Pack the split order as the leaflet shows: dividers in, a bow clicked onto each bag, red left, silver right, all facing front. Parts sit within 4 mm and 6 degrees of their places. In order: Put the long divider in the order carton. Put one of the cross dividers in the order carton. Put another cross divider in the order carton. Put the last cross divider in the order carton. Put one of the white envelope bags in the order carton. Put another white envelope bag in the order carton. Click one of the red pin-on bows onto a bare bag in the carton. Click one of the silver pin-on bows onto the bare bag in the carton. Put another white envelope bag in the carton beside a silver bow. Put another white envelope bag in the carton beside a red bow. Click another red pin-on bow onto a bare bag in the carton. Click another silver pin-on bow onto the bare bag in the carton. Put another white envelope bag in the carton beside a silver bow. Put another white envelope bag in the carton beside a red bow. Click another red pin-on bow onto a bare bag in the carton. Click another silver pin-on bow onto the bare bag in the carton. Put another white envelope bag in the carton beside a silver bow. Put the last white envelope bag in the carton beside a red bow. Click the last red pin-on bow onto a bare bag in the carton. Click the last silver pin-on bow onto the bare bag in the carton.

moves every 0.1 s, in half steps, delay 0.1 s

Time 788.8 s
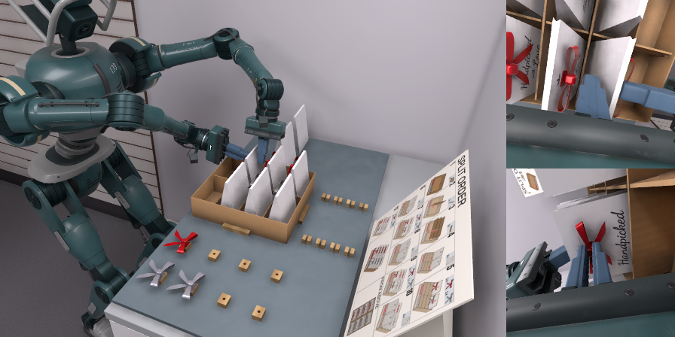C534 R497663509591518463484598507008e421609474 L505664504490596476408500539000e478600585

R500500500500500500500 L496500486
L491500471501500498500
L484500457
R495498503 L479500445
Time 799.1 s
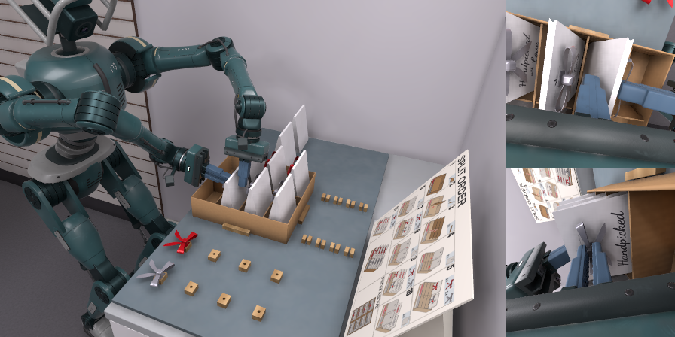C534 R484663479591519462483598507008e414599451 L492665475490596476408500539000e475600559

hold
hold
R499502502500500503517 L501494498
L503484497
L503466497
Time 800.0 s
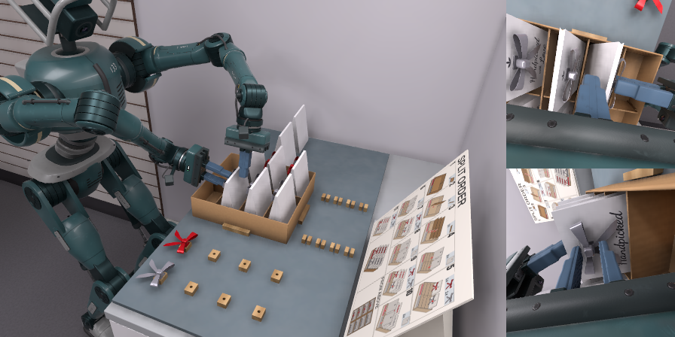C534 R484663479590520462481598507025e414599451 L492655474490596476408500539000e474596559

R462492504502500504500 L508478518503500500500
R452488491505500512500 L519482540504500498500
R451486468509500521500 L530482563507500498500
R453486438514502533500 L541486588510500495500e507482556
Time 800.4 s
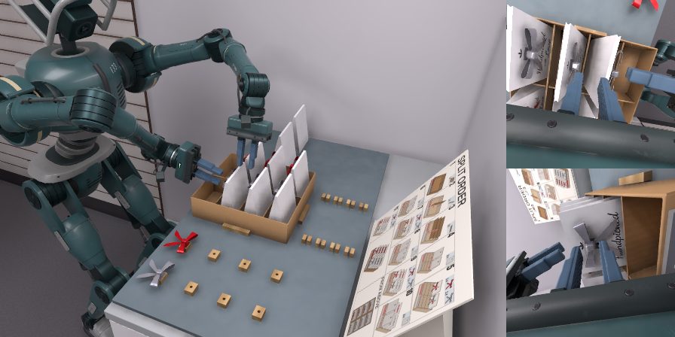C534 R475661479589526463476597510025e409593445 L495649480491597477408501539030e474593564

R457486415518502544500e407428415 L548492604511500496500e505482568
R457486403519500551500 L552494611511500496500
R458486398523500556500e374454410 L552496611512500495500
R458486398524502558500e377490413 L551498610512500495500
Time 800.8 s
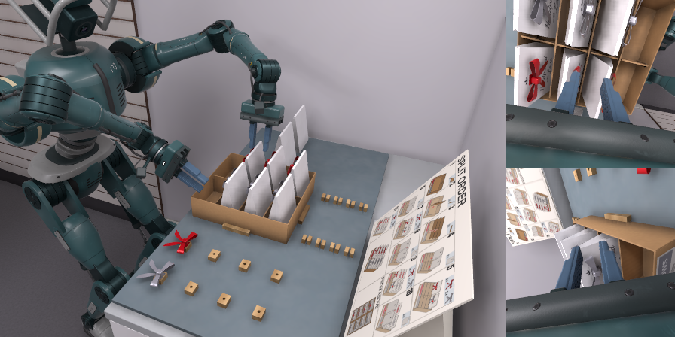C534 R467658463578553466451585519025e393582432 L504647499494598484408500539030e475591575

R457484400526500559500e392512429 L551496607512500495500
R456484401524500561500e419530444 L551496610512500495500
R456482401526500562500e449530464 L551496610511500496500
R453484404528498563500 L549502600511500496500
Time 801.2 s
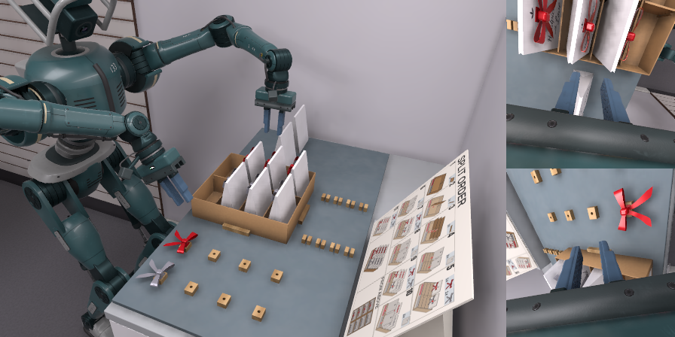C534 R458654442549585478422553533025e371583416 L515647522498600492408501539030e475590588

R455482411526498559500 L542510586511500496500
R460482426521498549500 L530514563
R469486444516498540500 L519516540504500498500
R482492469508498525500 L510512519
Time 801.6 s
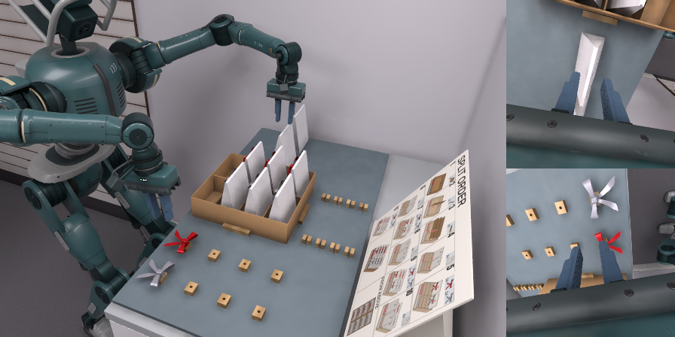C534 R449650423511599496408512538025e369587414 L524648540500600498408501539030e474592597

R493498489502500510500 L503506505
hold
hold
hold
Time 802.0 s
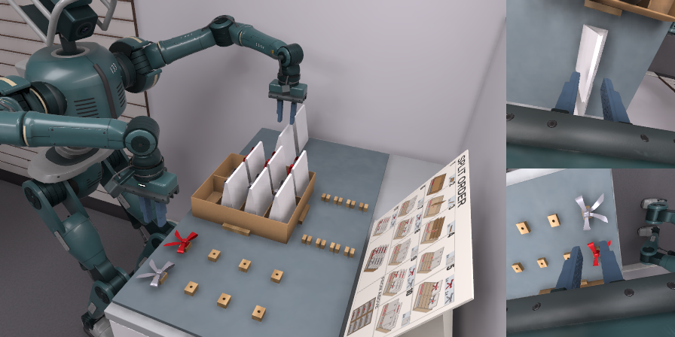C534 R446649419500600500408500538025e371588414 L525650542501600499408501539030e474593598

hold
R501500498
R503502497
R501502498
hold
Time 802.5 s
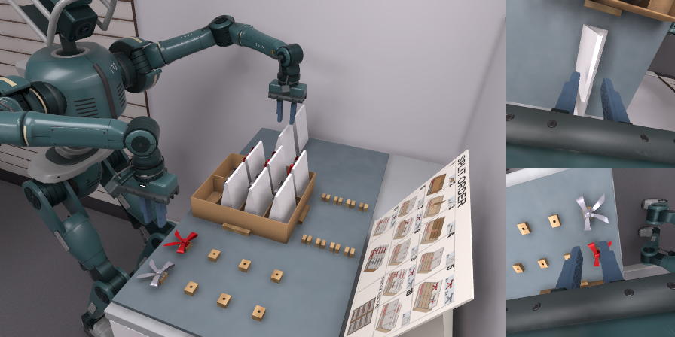C534 R447649419500600500408500538025e372588414 L525650542500600499408501539030e474593598

hold
hold
L500516500
L500532500
L500536503
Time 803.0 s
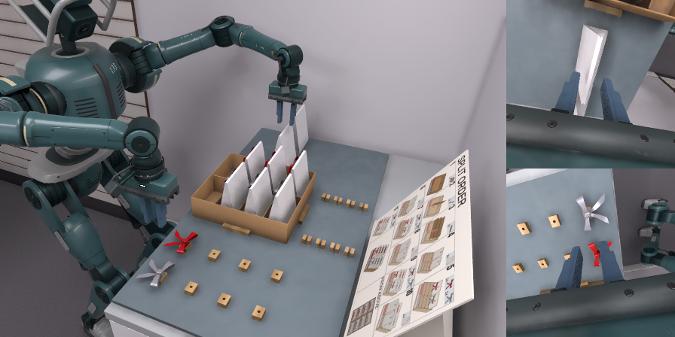C534 R447649419500600500408500538025e372588414 L525652542500600499408501539030e474593598

L502528501
L500526500
L498526499
L500518500
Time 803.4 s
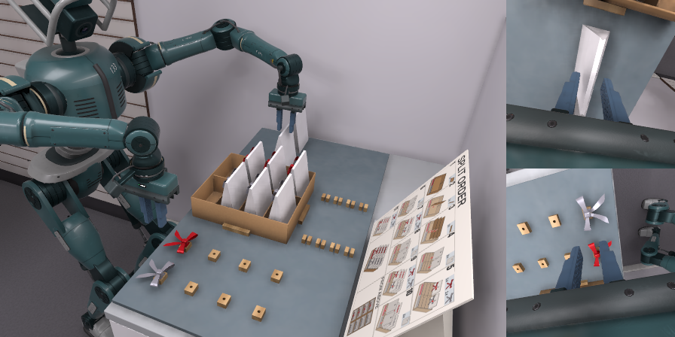C534 R447649419500600500408500538025e372588414 L526658542500600499408501539030e475596598

hold
hold
L500498500500500500477
hold
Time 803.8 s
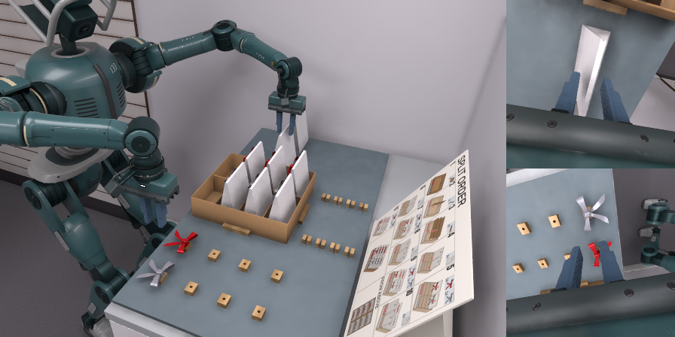C534 R447649419500600500408500538025e372588414 L526660542500600499408501539030e475597598

hold
hold
hold
hold
L500500500501500498496
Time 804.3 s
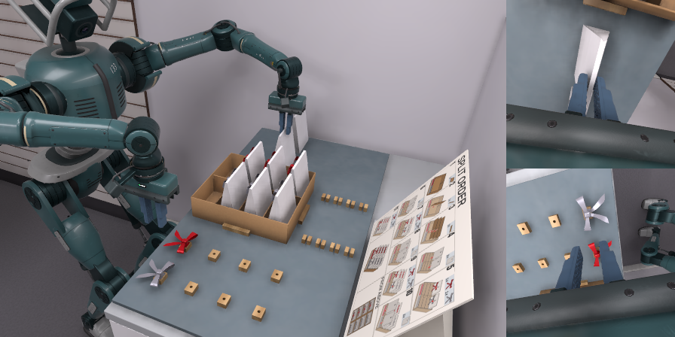C534 R447649419500600500408500538025e372588414 L526659542500600499408501539010e475597598

hold
hold
L500500500500500500497
hold
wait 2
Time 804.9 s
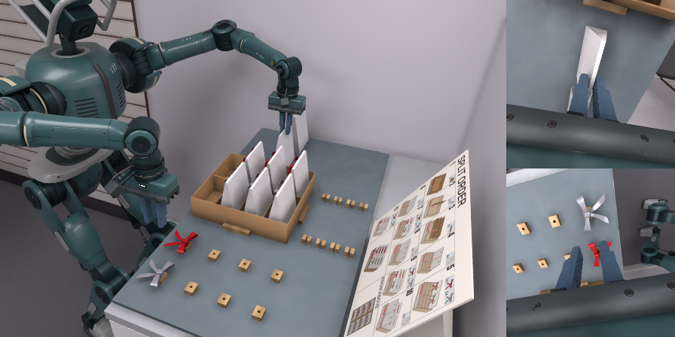C534 R447649419500600500408500538025e372588414 L525659542501600500408501539008e475597598

L500492500
L501480498e498488496
L501456498e495476493
R500500500 L500432500
L502406501
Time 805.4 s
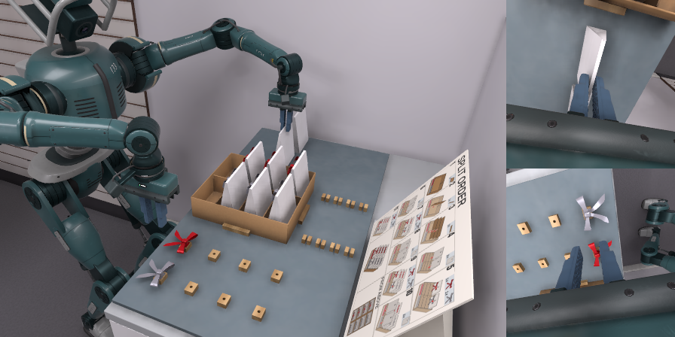C534 R447649419500600500408500538025e372588414 L526655542501600500408501539008e474594598

L500388500
L498382496
L494388492
L481406479
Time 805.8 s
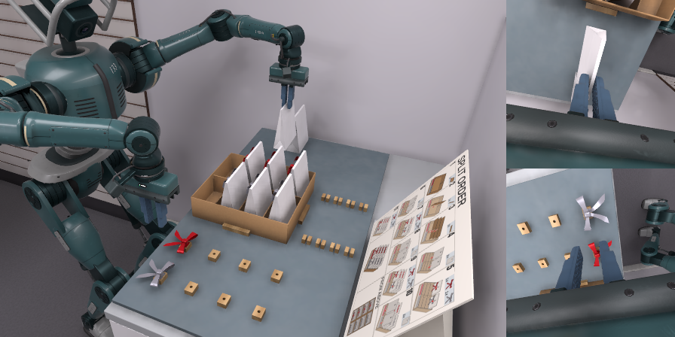C534 R447649419500600500408500538025e372588415 L526633542501600500408501539008e472587595

L464430462e488462474
L446458440e488468477
L430480424e490474475
L421494414
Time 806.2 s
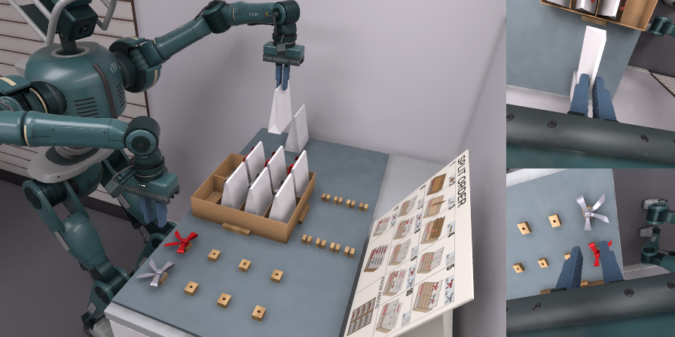C534 R447649419500600500408500538025e372588414 L518618534501600500408501539008e470579590

L417498410
L417500410
L417500410
L417500410e487480441
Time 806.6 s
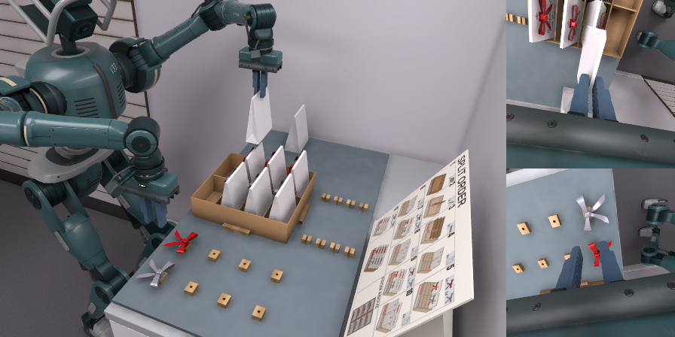C534 R447649419500600500408500538025e372588415 L499617514501600500408501539007e467575580

L417500410e482478435
L418500411e482482432
L420502413e481490431
L432514426e484496439
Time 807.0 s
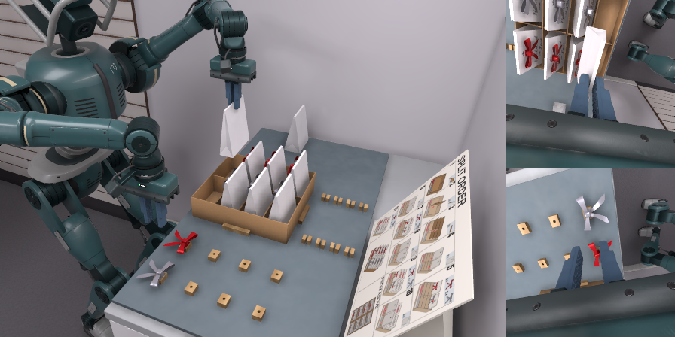C534 R447649419500600500408500538025e372588415 L483617497501600500408501539007e464572570

L446526440e488502450
L466544463
L483558480
L495566493
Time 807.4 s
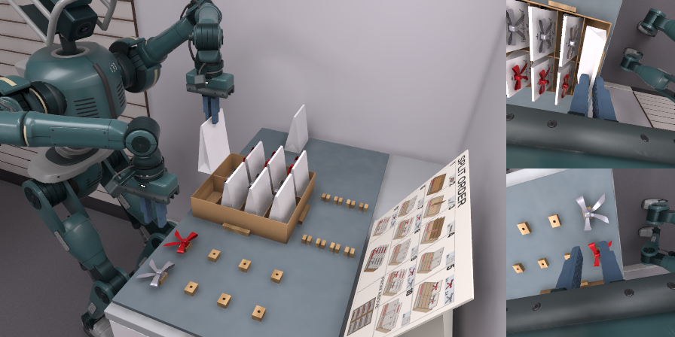C534 R447649419500600500408500538025e372588414 L471623485501600500408501539007e462572559

L498566499
L500558500
L500544500
L502524501
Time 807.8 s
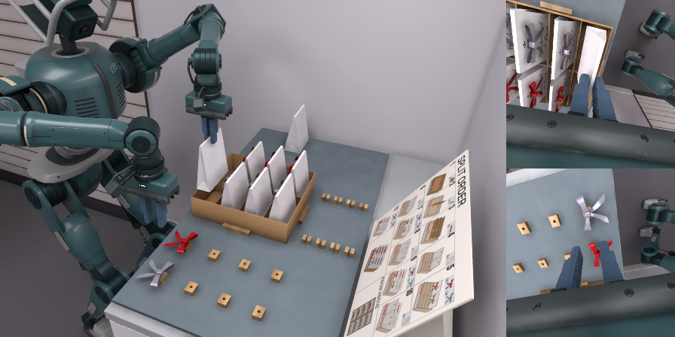C534 R447649419500600500408500538025e372588414 L470636484501600500408501539007e465577559

hold
hold
L500498500502500501500
hold
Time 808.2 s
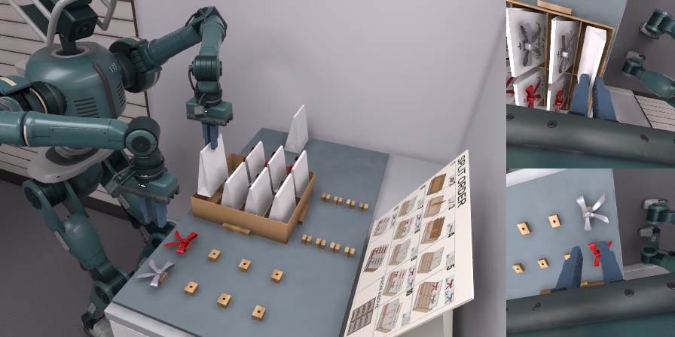C534 R447649419500600500408500538025e372588414 L471639484501600500408501539007e466578559

hold
L497508500
L496516502
L496524502
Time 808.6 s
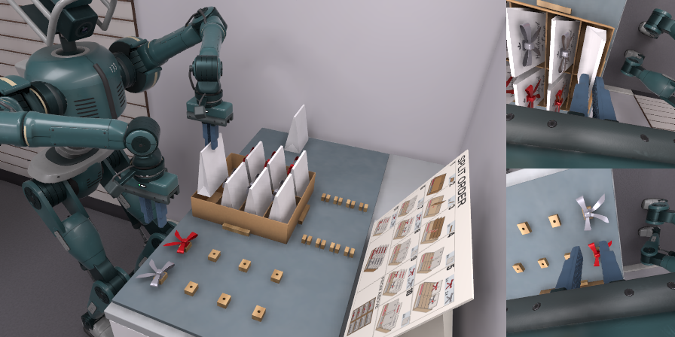C534 R447649419500600500408500538025e372588414 L470640484500600500408500539007e466578558

L500528500
L500544500e507512498
L500560500e508518497
L500562500e510522495
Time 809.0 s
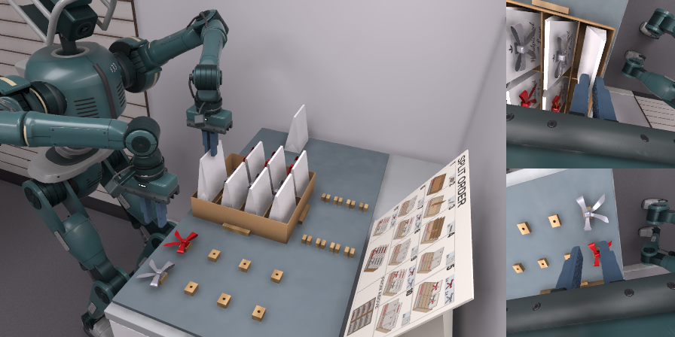C534 R447649419500600500408500538025e372588414 L470646484500600500408500539007e467580558

L501552498e507520495
L500534500
L500522500500500500519
hold
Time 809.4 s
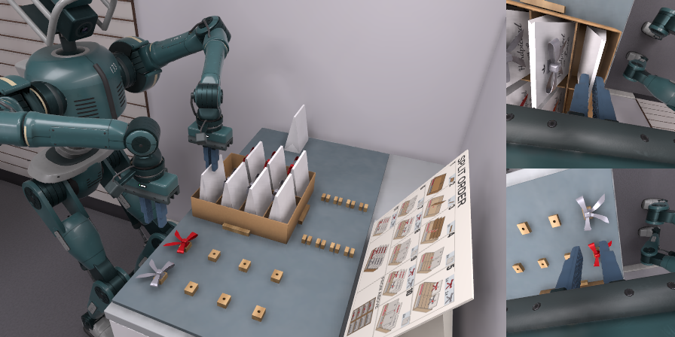C534 R447650419500600500408500538025e372588414 L470658484500600501408500539007e469585557

hold
L500500500
hold
hold
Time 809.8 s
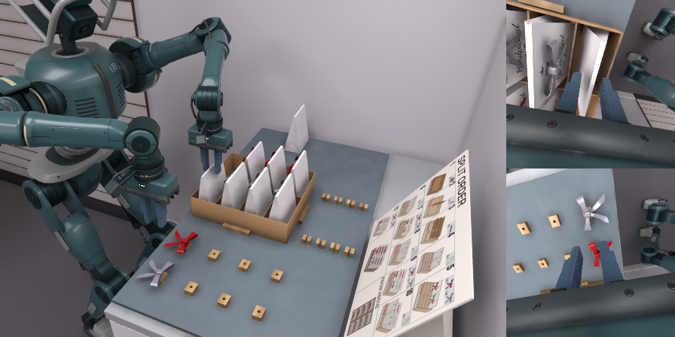C534 R447649419500600500408500538025e372588414 L470659484500600500408500539026e469585557

L500490500
L502480501
L508466509497500500500
L516458521497500500504
L533460544
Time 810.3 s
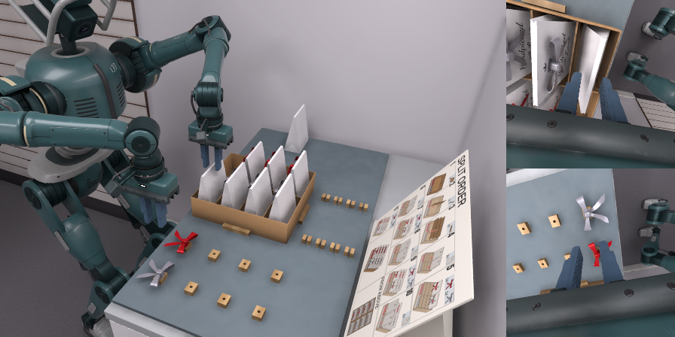C534 R447649419500600500408500538025e372588414 L471655484500600500408500539026e469584558

L546470566
L560482583
L568492593e511500583
L573498599e506504585
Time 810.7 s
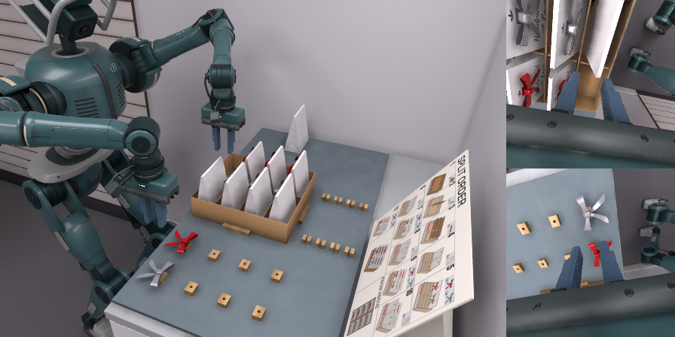C534 R447649419500600500408500538025e372588414 L480648497500600499408501539030e471582571

L573496599
L573498599
L573498599
L573498599
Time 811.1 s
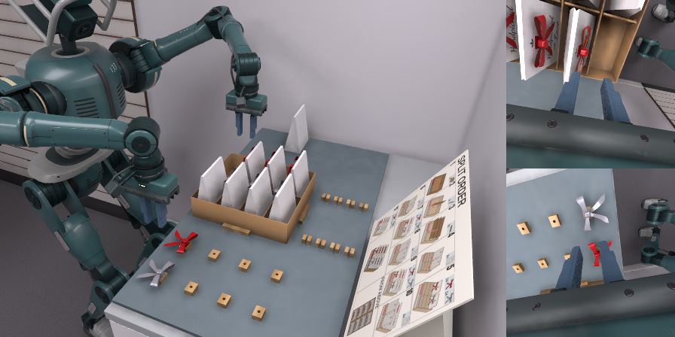C534 R447649419500600500408500538025e372588414 L496648517500600499408500539030e472584589

L571496598e492514559
L573496599e491512550
L571496598e491516548
L573498599e494518537
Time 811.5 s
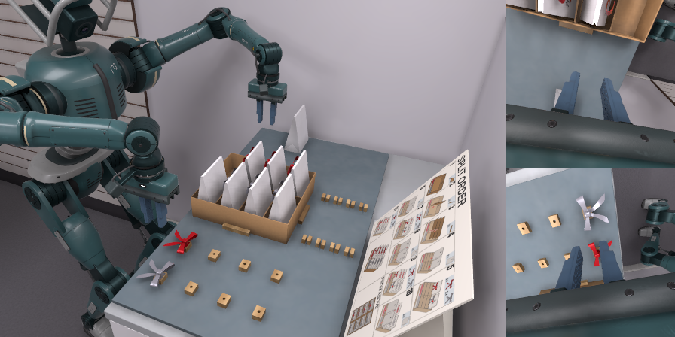C534 R447649419500600500408500538025e372588414 L513646541500600499408500539030e470589605

L573498599e495518530
L571498598e497516521
L570500597e501514511
L566504589
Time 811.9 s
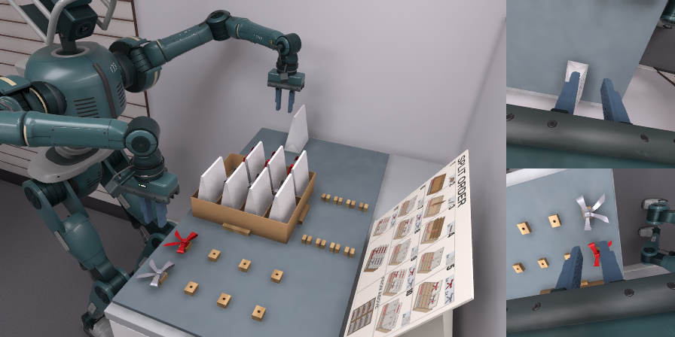C534 R447649419500600500408500538025e372588414 L529646562500600499408500539030e470592610

L557510575
L539514552
L522516532
L511512515
